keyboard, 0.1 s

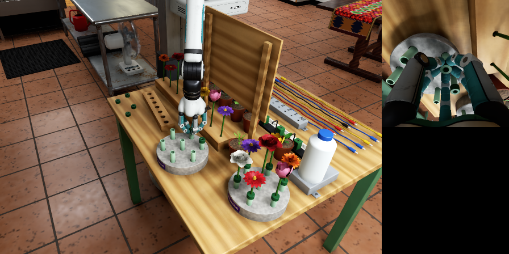R 10 689 875, 0 100 0, 77 0 -64, 18, tips 0 -16 146, 16 -6 147, 10 15 147, -10 14 146, -15 -5 147. Base. Camera 1578, 1 61 79, 100 -1 0

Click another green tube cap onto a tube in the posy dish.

> index 1 0 0 little -1 0 0
